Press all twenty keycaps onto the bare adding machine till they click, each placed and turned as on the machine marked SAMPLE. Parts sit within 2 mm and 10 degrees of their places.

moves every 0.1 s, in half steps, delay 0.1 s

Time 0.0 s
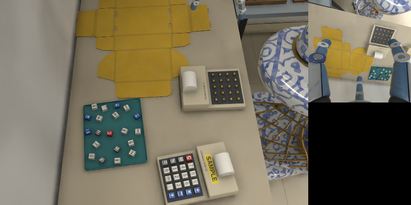C562 R539675431501600501470501405142t500418647i571541647m429541647e615588413

hold
R500494500
R500480500e500482500
R500464500e500464500
R500452500e500456500
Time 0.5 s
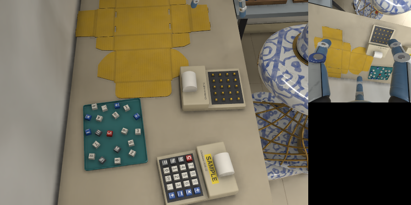C562 R539672431501600501470501405142t500418647i571541647m429541647e615586413

R500450500e503458499
R500454500e502458501
R500464500e497458501
R500476500e496462500
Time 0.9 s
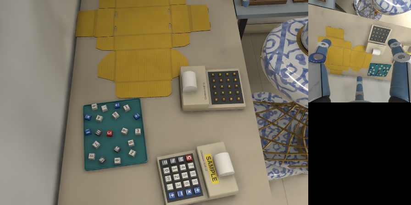C562 R539662431501600501470501405142t500418647i571541647m429541647e615577413

hold
hold
hold
hold
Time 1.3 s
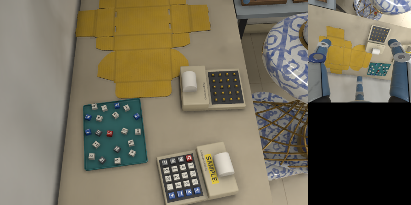C562 R539660431501600501470501405142t500418647i571541647m429541647e615572413

hold
B501502501
B503508506
B505518513
B508528521
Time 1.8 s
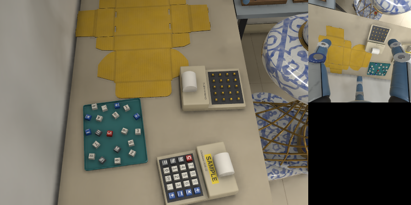C562 R538660430500600500470500405142t500418647i571541647m429541647e614572412

B512538528
B514546533
B515552538
B516556542
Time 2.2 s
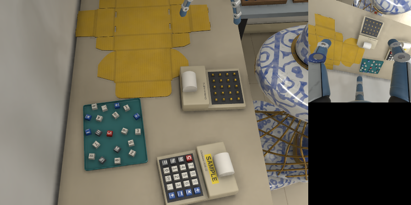C562 R527660408501600500478501402142t500418647i571541647m429541647e604572396

B517559543
B517559543
B516556541
B516552538
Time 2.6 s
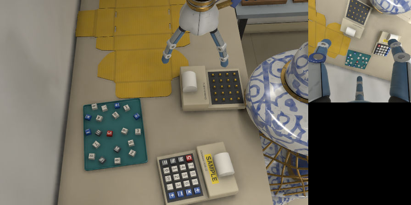C562 R514660372501600501491501400142t500418647i571541647m429541647e592572370

B514546534
B511538528
B509529521
B506519513
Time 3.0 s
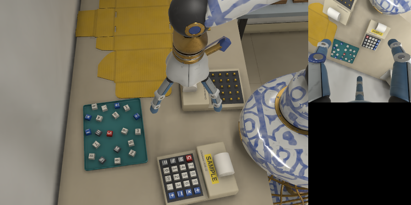C562 R507660342501600501501501400142t500418647i571541647m429541647e585572349

B503508505
hold
hold
hold
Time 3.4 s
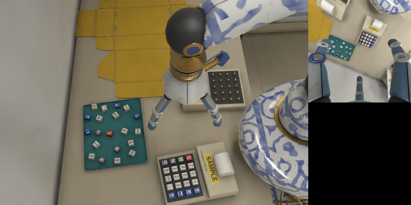C562 R506660335500600501503501400142t500418647i571541647m429541647e583572343

hold
hold
hold
hold
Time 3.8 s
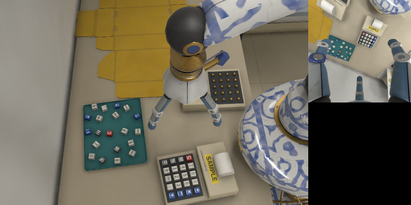C562 R506660335500600501503501400142t500418647i571541647m429541647e583572343

hold
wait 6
R486502507500504500500t500503500i498499500m502499500
R471506514500508500500t500508500i493496500m507496500
R452522524500512500500t500512500i490494500m510494500
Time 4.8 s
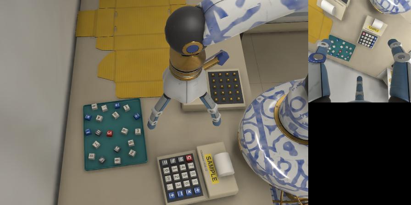C562 R505660335500600501502501400142t500419647i570541647m430541647e582572343

R441540530500514500500t500510500i491495500m509495500
R432552535499518502500t500508500i491495500m509495500
R427560538499518502500t500506500i491495500m509495500
R427564538501518503500t500505500i497498500m503498500
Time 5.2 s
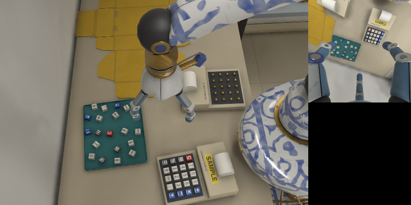C562 R493667342501600500491500400120t500432647i559534647m441534647e569575343

R427566538501518503500t500506500i497498500m503498500
R430568537501518503500t500497500i497498500m503498500
R430570537499518502500t500505501i485492500m515492500
R431570537499518502500t500501500i498499500m502499500
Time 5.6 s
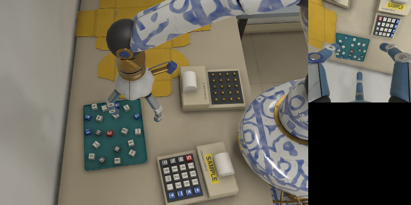C562 R477682349501600500478501402108t500438647i553531647m447531647e550582345

R432570535501520503500t500505500i496498500m504498500
R433570534501520503500t500501499i506503499m494503499
R435572532501518503500
R446568528501516503500
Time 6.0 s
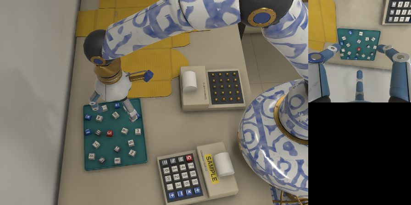C562 R463697357502600500464501407097t500441647i548528647m452528647e533594348

R460556521500512504500
R476538512500508504500
R489522506499506502500
R497510503
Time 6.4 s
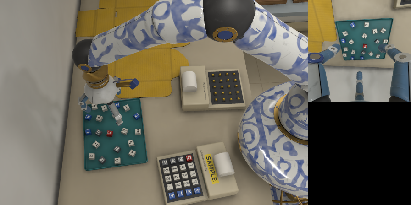C562 R454709361501600500456500410103t500440647i551529646m449529646e523605350

hold
R500500500
hold
hold
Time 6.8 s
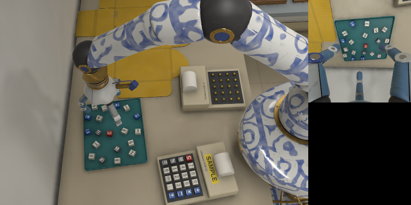C562 R453711362500600500455500411103t500440647i551529646m449529646e522606350

hold
R494496489500506500500t500508500i494497500m506497500
R484496474500516500500t500514500i489494500m511494500
R472514457500526500500i489494500m511494500
R465536443500534500500i489494498m511494498
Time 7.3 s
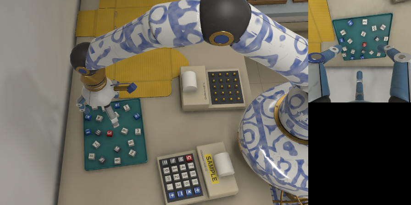C562 R452710359500600500450500413091t500447647i547527646m453527646e522607348

R460550437500540500500t500503500i490494493m510494493
R462554440500540500500t500507494i490494489m510494489
R465558441500540500500t500510491i489494489m511494489
R468560446499538502500t500512488i490494493m510494493
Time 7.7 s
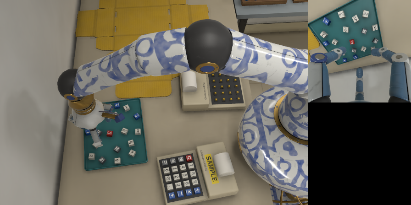C562 R444720347501600500428501431063t500456646i533519640m467519640e515618340

R471560454499534502500t500512491i491495497m509495497
R479554466499528502500
R487538480499518502500t500505498i496498499m504498499
R495524491499510502500t500503499
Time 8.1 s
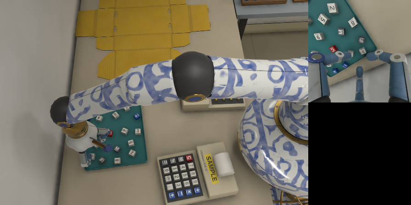C562 R438733337501600500413501451037t500472633i522513633m478513633e509632334

R499512497t500497502
Rt500504500
R500500500500500500500
hold
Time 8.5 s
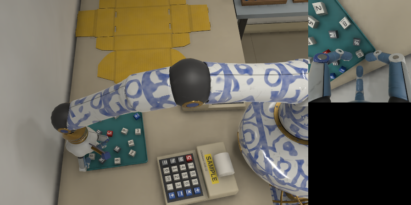C562 R437736335500600500411500455034t500472634i520512633m480512633e509634334

hold
R502512501
R504524501502500501500
R502526501
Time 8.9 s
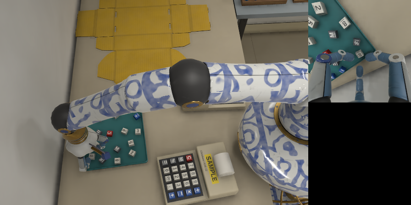C562 R437737335501600500411500455031t500477633i520512633m480512633e509635334

R500520500
R500516500
R500512500
hold
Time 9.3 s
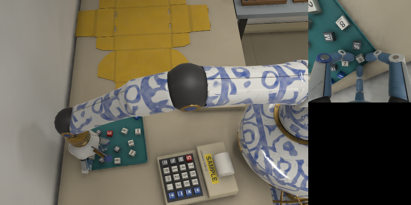C562 R437742335500600501410501455031t500477633i520512633m480512633e508638333

R500500500
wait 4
R501498498
hold
hold
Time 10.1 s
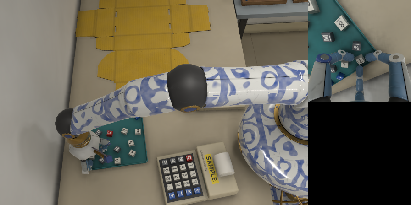C562 R437743335500600501411501455031t500477633i520512633m480512633e508639333

hold
R500502500
hold
hold
R500500500
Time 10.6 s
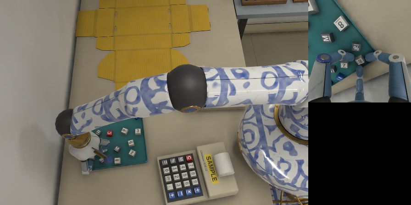C562 R437743335500600501411501455031t500477633i520512633m480512632e508639333

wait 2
Rt500502500i498498500m502499500
Rt500504500i496497500m504497500
Rt500504500
Rt500504500i496498500m504497500
Rt500504500i496498500m504498500
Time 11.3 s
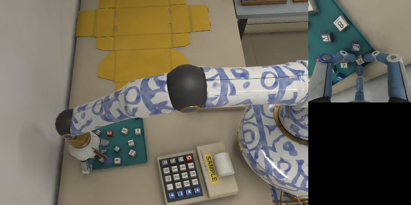C562 R437743335500600501411501455023t500481633i517509633m483509632e508639333

Ri496498500m504498500
Rt500501500i496498500m502499500
Rt500500499i499500499
Rt500502498i497498497m504498497
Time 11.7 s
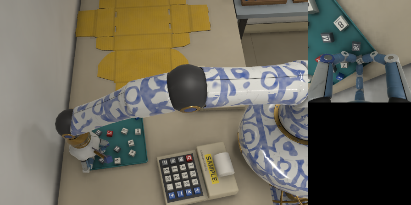C562 R437743335500600501411501455017t500483633i514508633m485508633e508639333

Rt500504497i495497496m506496496
hold
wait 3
R500498500
R500486500
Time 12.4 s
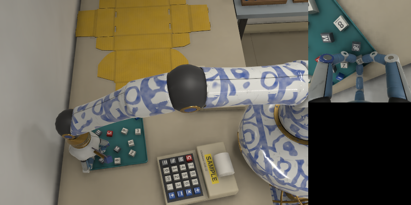C562 R437743335500600501411501455017t500483632i513508632m486508633e508639333

R504472501
R512454509500506500500
R525438519500514500500
R550432537500522500500e532410500
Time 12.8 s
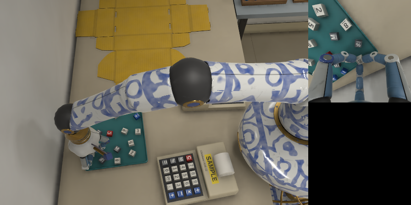C562 R439736336500600501409500458017t500483632i513508632m486508633e509633333

R573432555501530498500
R590442566501534498500
R598452573501536498500
R602462575501536498500
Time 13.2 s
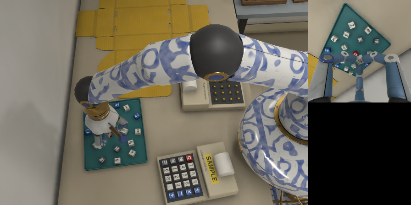C562 R455722348499600501402499479017t500483632i513507632m486508633e518612335

R603468576499536497500
R603472577499536497500
R603476577501536496500
R605480578501536496500
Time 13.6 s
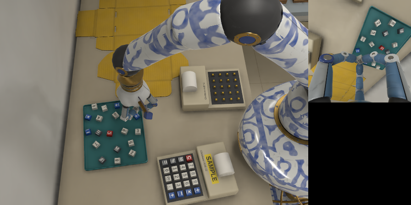C562 R477715365499600500400499506017t500483632i513507632m486508633e530596341

R605482578501534498500
R604484580501534498500i496498498m506495495
R605488578501536498500
R605492578499536497500
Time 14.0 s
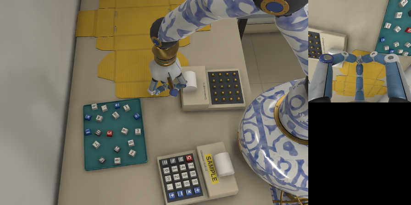C562 R500711381499600501405499532017t500483633i513507632m486508633e541587348

R604492580501536498500
R606494581501536498500e530488527
R605496578501534498500e525492529
R605500578501534498500
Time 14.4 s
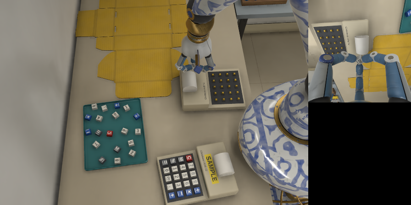C562 R523710398499600500417499556017t500483633i514507632m486508633e550583355

R605504578501536498500
R600508574501536498500
R589510568501534498500
R572514557501530498500
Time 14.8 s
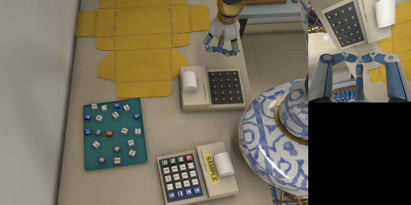C562 R544711414499600500434500575017t500483633i514507632m486508633e555582365

R557516542501524498500
R535516525501516498500t500503498i497499499m505496496
R516514513503510499500i498500499m504496496
R505510504
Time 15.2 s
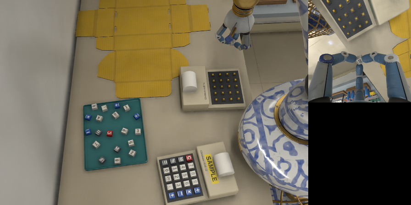C562 R555714422500600500447500585017t500483633i514507632m486508633e556585373

hold
Rt500503499
hold
B500501500
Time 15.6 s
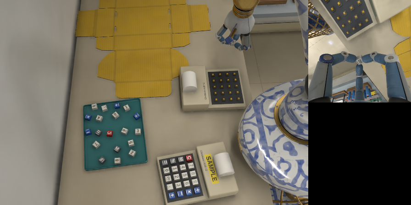C562 R555715422500600501448499585017t500483633i513508632m485508632e555585374

B500507500
B499518500
R501498498 B498529500
B498537500
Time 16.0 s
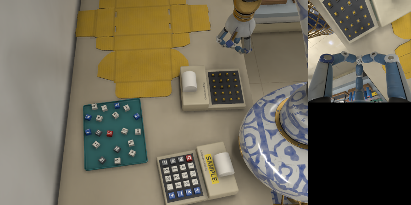C562 R556715417500600501448499585017t500483633i513508632m485508632e556585371

B497540500
B497539500
B498534500
B499525500
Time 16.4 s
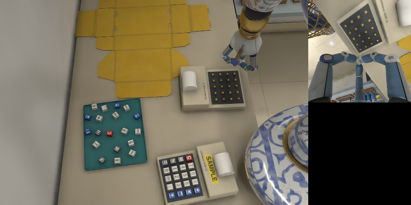C562 R558715400500600501448499585017t500483633i513508632m485508632e557585354

B499513500
hold
hold
hold
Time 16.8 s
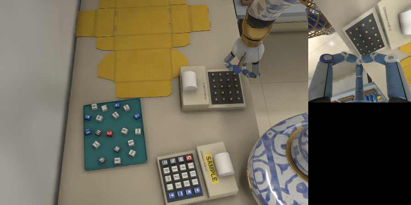C562 R558715396500600501448499585017t500483633i513508632m485508632e558585348

hold
hold
R501514496t500503498i499498500m505497497
R503530493
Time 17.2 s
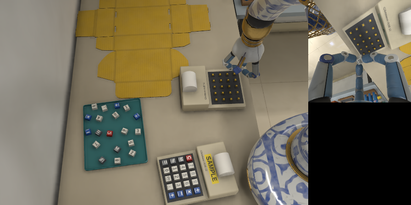C562 R558715395500600501448499585017t500483633i513508632m485508632e558585348

R503538493
R501538496498500499500
R501538498i497499498m505496497
R499536497i496499498
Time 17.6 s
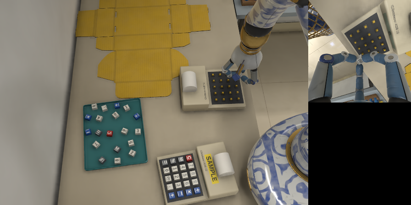C562 R558724394501600500448500585017t500483633i514507633m486508632e556589353

R501530498m505496496
R501522498t500504498i496498498m506496496
R500510500499500502500
hold
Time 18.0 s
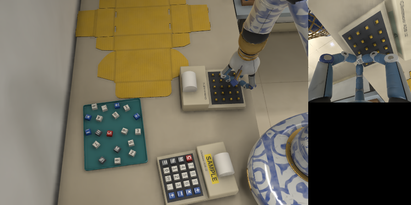C562 R558730394501600500448500585017t500483633i514507632m486508632e555593359

R500500500
hold
R500502500
R500510496
R500518494
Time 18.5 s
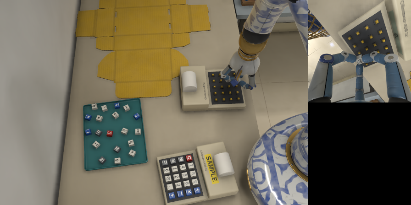C562 R558730394500600500448500585017t500483633i514507632m486508632e556593360

R501518496
R500514500
R500512500
R500514500
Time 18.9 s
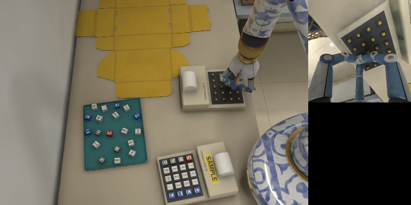C562 R558734393500600500448500585017t500483633i514507632m486508632e556595363

R500516500
R500516500
R498512499
hold
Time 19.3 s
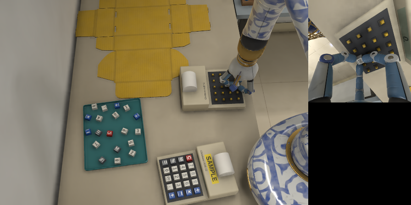C562 R559737393500600500448500585017t500483633i514507632m486508632e556597366

hold
Rt500503498i497499498m504496497
R498500499t500501499i499499499m502499499
R498498499t500499500i501500500m499500500
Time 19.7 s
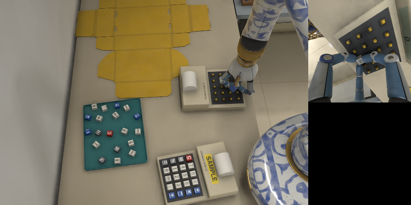C562 R559737393500600500448500585017t500483632i514507632m485508632e556597366

R498496499t500498500i501501500m499501500
R498488499t500498500i502501500m498501500
R499478497t500497500i503502500m498501500
R490458492500494500500i503502500
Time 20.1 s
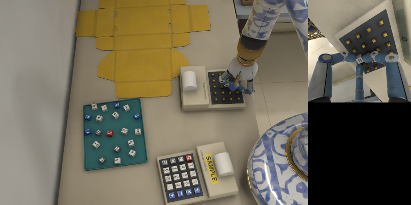C562 R558735393500600500448500585020t500481632i515508632m484509632e556597365

R476440484500488500500m499501500
R447436466499480502500
R417444448499472502500
R401458435499470502500
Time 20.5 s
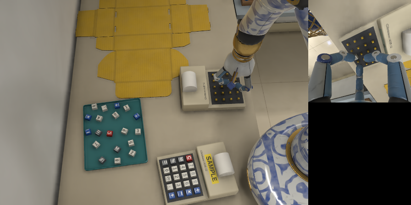C562 R550723388499600500438499579025t500479632i517510632m483510632e555589352

R393472429499468502500
R391484429499468502500
R389492428499470504500
R389498428500470504500e465510452
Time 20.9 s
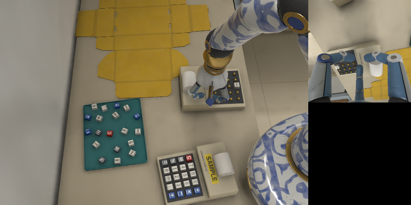C562 R527718373498600500421499562025t500479632i518510632m482510632e550586337

R390502430500468504500e462516455
R389506428500468504500
R389512428500468504500
R391516429500470504500
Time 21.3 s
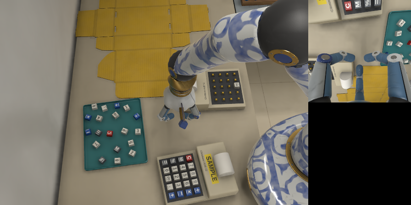C562 R503719357496600500409497542025t500479632i518510632m482510632e542589326

R388520430500470506500
R392524431502470507500
R394528432502468505500
R400532437502468505500
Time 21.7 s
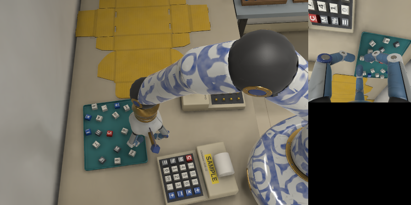C562 R479724342494600500402494520025t500479632i518510632m482510632e532598319

R408538444500470504500
R429540457500474506500
R449538471502478507500
R472530484500484504500
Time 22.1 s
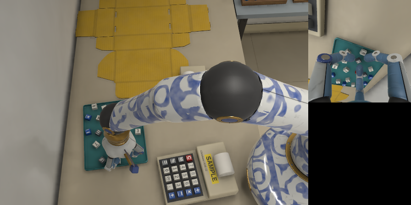C562 R461732330492600499400492499025t500479632i518510632m482510632e522610314

R487522495
R496510500499498502500
R499502502
hold
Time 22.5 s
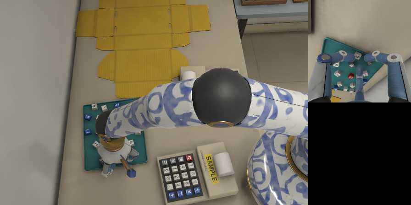C562 R458736329491600499401491493025t500479632i518510632m482510632e519614314

hold
hold
hold
R500514506502500501500
R497528512
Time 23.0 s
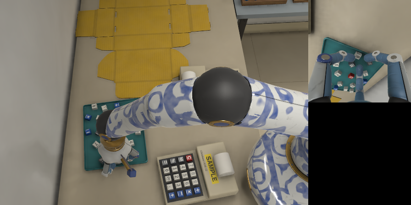C562 R458736329490600499401490493025t500479632i518510632m482510632e519614314

R497528507502500501500
R499520502
R502514501
R502512501
